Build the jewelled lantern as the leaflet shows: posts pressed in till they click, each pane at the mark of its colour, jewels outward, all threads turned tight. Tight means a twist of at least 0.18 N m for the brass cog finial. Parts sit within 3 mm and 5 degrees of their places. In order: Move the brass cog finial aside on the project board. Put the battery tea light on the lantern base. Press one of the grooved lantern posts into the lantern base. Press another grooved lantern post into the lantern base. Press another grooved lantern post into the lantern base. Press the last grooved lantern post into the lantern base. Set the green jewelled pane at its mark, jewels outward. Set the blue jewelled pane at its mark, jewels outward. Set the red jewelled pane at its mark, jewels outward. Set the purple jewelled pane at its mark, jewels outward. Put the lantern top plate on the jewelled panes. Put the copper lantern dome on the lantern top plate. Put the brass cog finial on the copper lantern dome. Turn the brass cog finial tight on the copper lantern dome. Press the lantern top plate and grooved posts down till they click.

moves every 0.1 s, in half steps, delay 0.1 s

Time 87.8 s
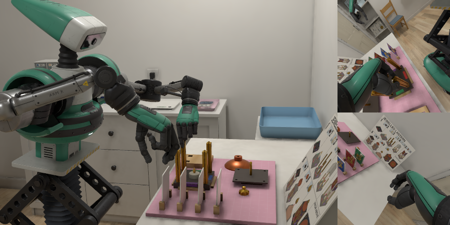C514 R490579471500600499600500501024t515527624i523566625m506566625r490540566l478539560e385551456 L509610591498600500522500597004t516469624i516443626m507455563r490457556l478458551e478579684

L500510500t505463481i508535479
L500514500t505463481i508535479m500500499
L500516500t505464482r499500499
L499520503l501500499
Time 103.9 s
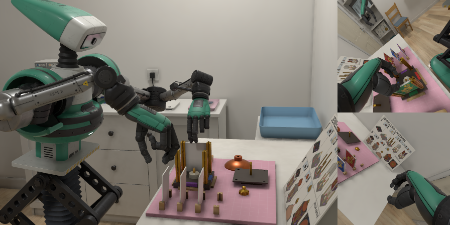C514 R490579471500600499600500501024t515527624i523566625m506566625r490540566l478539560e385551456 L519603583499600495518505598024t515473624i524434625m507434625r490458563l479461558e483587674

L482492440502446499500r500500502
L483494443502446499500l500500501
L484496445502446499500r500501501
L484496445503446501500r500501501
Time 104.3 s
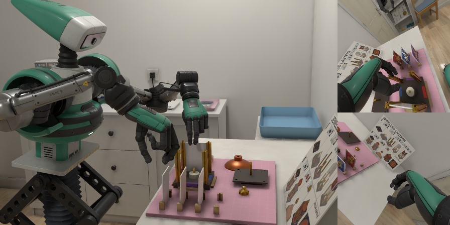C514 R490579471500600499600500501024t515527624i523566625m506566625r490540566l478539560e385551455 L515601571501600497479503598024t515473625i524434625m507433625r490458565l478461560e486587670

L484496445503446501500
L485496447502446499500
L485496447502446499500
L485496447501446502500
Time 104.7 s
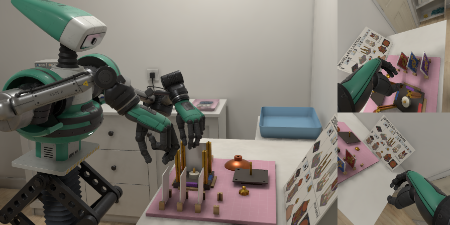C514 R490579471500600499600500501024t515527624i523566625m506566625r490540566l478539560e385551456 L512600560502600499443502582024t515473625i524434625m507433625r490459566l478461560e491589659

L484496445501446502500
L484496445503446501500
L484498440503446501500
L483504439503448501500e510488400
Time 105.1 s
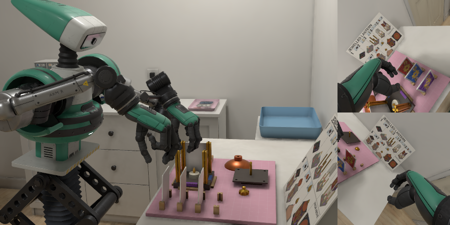C514 R490579471500600499600500501024t515527624i523566625m506566625r490540566l478539560e385551456 L509600549500600500416500555024t515473625i524434625m507433625r490459566l478461560e495589641

L483522439503454501500e509478414
L484538445502462499500e507472433
L489548463500476500500e505476466
L495546482e506484494
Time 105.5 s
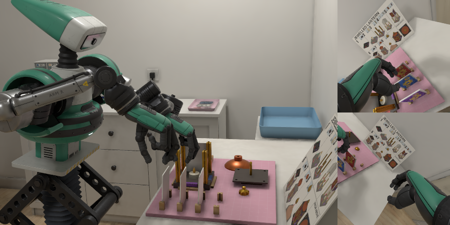C514 R490579471500600499600500501024t515527624i523566625m506566625r490540566l478539560e385551455 L506605536500600502404500526024t515473625i524434625m507433625r490459566l478461560e497586623

L498528496e506492506
hold
hold
hold
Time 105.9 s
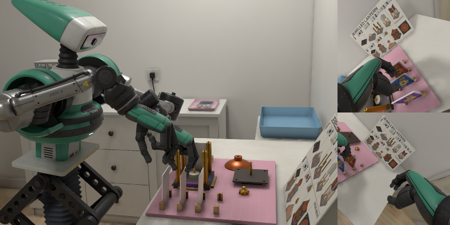C514 R490579471500600499600500501024t515527624i523566625m506566625r490540566l478539560e385551456 L505610535500600501403499525024t515473625i524434625m507433625r490459566l478461560e498583622

L504500503
L507500505499500498500e505486509
L510500506e508480511
L509498504499500498500e509480509
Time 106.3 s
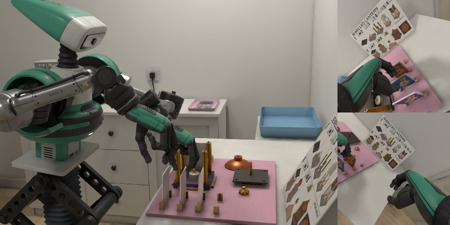C514 R490579471500600499600500501024t515527624i523566625m506566625r490540566l478539560e385551455 L506610536500600501403500525024t515473625i524434625m507433625r490459566l478461560e498583623

hold
hold
hold
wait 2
L501510502t500494500i500504500m500505500
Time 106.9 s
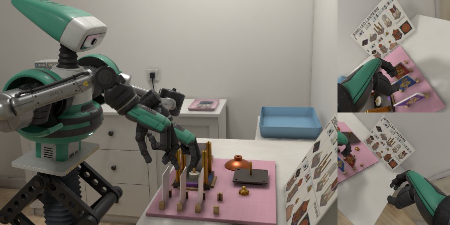C514 R490579471500600499600500501024t515527624i523566625m506566625r490540566l478539560e385551455 L507610536501600501403501525024t515473625i524434625m507433625r490459566l478461560e499580625

L501522502
L501528502500498500500i500504500m500506500
L500526500t500495500i500505500m500506500
L500518500t500495500m500505500
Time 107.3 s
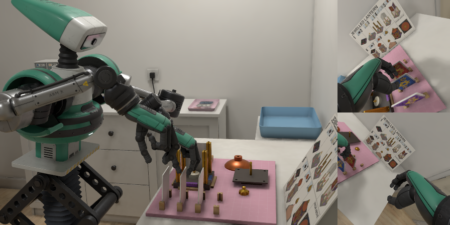C514 R490579471500600499600500501024t515527624i523566625m506566625r490540566l478539560e385551455 L508614536501600501403500524014t515467625i524437625m507438625r490459566l478461560e499582625

L500510500i500505500m500506500
L498504501t500495500i500505500m500506500
Lt500500499i500505500m500506500
L500500500t500501500i500505500
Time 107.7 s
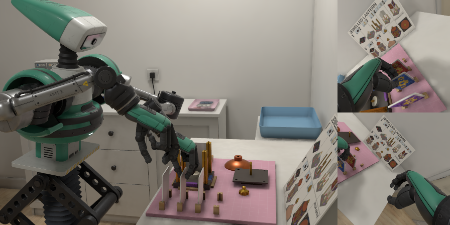C514 R490579471500600499600500501024t515527624i523566625m506566625r490540566l478539560e385551456 L508617536501600501403501524004t515463625i524443625m507445626r490459566l478461560e498583625

Lt500499499i500504500m500502499
Lt500492498i499501499m499502498
Lt501486496i499502498m499504497r500500497l501500497
Lt501484495i499503498m499506497
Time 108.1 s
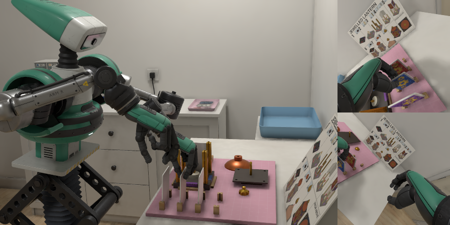C514 R490579471500600499600500501024t515527624i523566625m506566625r490540566l478539560e385551456 L508617536501600501403501524001t515463624i524448625m507448626r490459566l478461560e498583625

Lt501486495i499504498r500500497
L500496500t501488496r500500497l501500497
L502482499t501490497i499503499
L502460499t501491497m500505497r500500497e509476495
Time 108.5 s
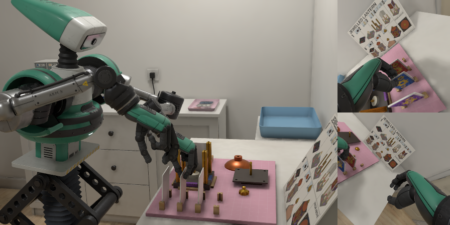C514 R490579471500600499600500501024t515527624i523566625m506566625r490540566l478539560e385551456 L507617536501600501403500524000t515461624i523447625m506447626r490459562l479461556e498583625

L500430500t501492497r500499497l500500498e518440495
L498408501t501492498i500503499m500505498l500500498e524412494
L497396499500502500500r500499497l500499498e520400491
L499398498500506500500t500493498i500503499e515398499
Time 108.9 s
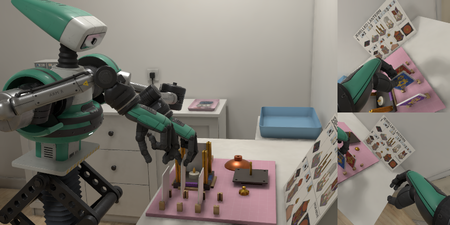C514 R490579471500600499600500501024t515527624i523566625m506566625r490540566l478539560e385551456 L508604536501600500403501524000t515461624i523447625m507448625r490459558l479461553e501572624

L502418499500522500500m499504498r499499499l500499499e509414522
L501446502500542500500l500499499e504452534
L499462503500552500500e503484544
L499466503500554500500
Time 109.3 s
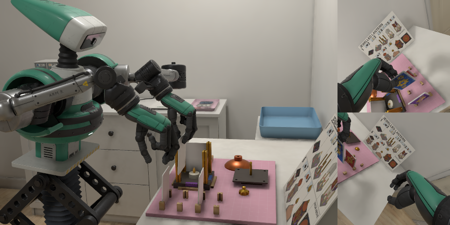C514 R490579471500600499600500501024t515527624i523566625m506566625r490540566l478539560e385551455 L507587536502600501408501539000t515461624i524447625m507448626r490458557l479460552e504556628

L502466504497554499500
L504470507497554499500
L507472512498552501500
L509476518500552500500
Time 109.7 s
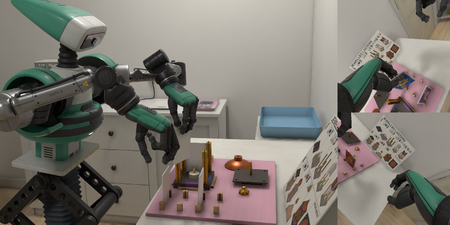C514 R490579471500600499600500501024t515527624i523566625m506566625r490540566l478539560e385551456 L508580537502600500430502571000t515461624i524447625m506448626r490458557l478459551e504556636

L511484521499554498500
L512490523497554499500
L513496525498554501500
L515498524498554501500i499502499l500500501
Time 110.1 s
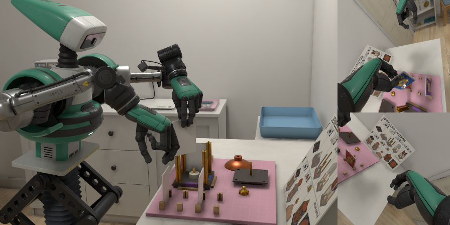C514 R490579471500600499600500501024t515527624i523566625m506566625r490540566l478539560e385551456 L510577541502600498462502592000t515461624i524447625m506448626r490458557l478459551e503559644

L515500524498552501500
L513500525500552500500e498510513
L513500525500554500500
L513502525498554501500
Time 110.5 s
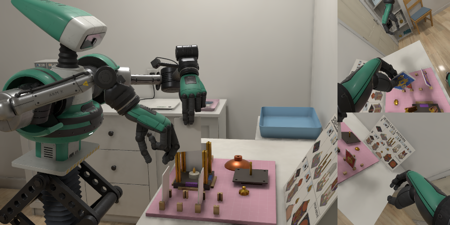C514 R490579471500600499600500501024t515527624i523566625m506566625r490540566l478539560e385551456 L512577546501600497499503600000t515461624i523446625m506448625r489458557l478459552e502562647

L513502525498554501500
L513500525500554500500
L514500522500554500500
L514502522500554500500
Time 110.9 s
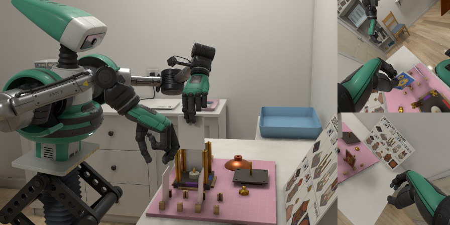C514 R490579471500600499600500501024t515527624i523566625m506566625r490540566l478539560e385551455 L515577551499600496537504593000t515461624i523446625m506448625r489458557l478459552e502564645

L515502524501552502500
L513500525501552502500
L513500525500554500500
L513500525500554500500e504480464
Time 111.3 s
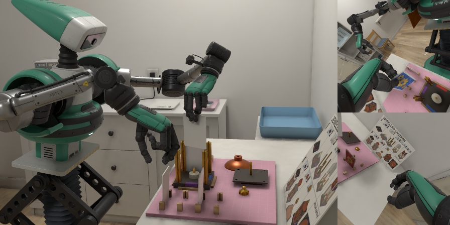C514 R490579471500600499600500501024t515527624i523566625m506566625r490540566l478539560e385551455 L518577556497600497569504572000t515461624i523446625m506448625r489458557l478459552e503564639

L513500525501554502500e502466470
L513500525501554502500t499494498e501456472
L514500526500554500500e501452472
L514500526500552500500e500436475
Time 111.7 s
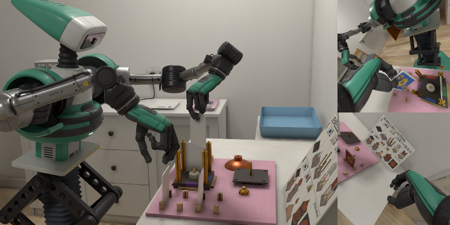C514 R490579471500600499600500501024t515527624i523566625m506566625r490540566l478539560e385551456 L521578561495600498591506540000t515461624i523446625m506448625r489458557l478459552e504558632

L513500525501550502500e494412476
L515500524503546501500e483396473
L516502526502542499500e479398468
L516504530500538500500e470410461
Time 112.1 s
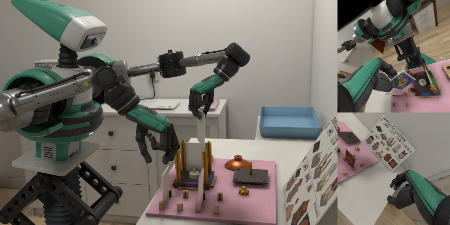C514 R490579471500600499600500501024t515527624i523566625m506566625r490540566l478539560e385551455 L524578566493600501600507505000t515461624i523446625m506448625r489458557l478459552e502542627

L518506534500532500500e470428461
L520512533500520500500e483466482
L514520526e500500504
L508516516e504510512
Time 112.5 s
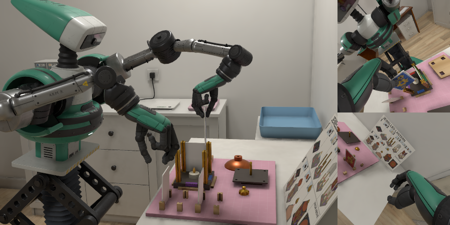C514 R490579471500600499600500501024t515527624i523566625m506566625r490540566l478539560e385551455 L527579572493600502598507483000t515461624i523446625m506448625r489458557l478459552e497528621

hold
L500498500502500499500
hold
L498500501500504500500
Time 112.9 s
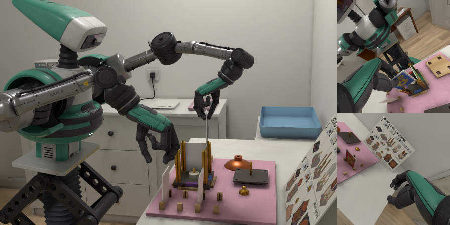C514 R490579471500600499600500501024t515527624i523566625m506566625r490540566l478539560e385551456 L529581574493600502598507482000t515461624i523446625m506448625r489458557l478459552e498529622

L497504504499520498500e492486489
L497506504496532497500e489478479
L496504502497524499500
L497504499
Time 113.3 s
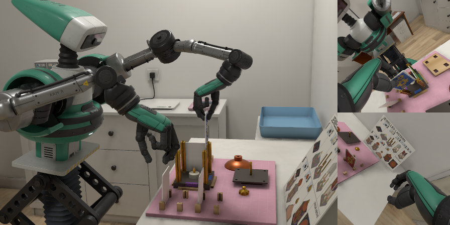C514 R490579471500600499600500501024t515527624i523566625m506566625r490540566l478539560e385551456 L528582575494600502595506470000t515461624i523446625m506448625r489458557l478459552e496527620

hold
hold
hold
L498498501
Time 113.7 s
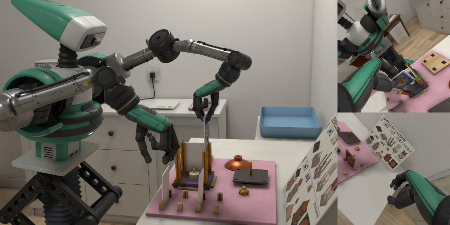C514 R490579471500600499600500501024t515527624i523566625m506566625r490540566l478539560e385551455 L528583575494600502594506466000t515461624i523446625m506448625r489458557l478459552e496527619

hold
L498498501499500498500
L498500501
L498500501498500496500e503502514
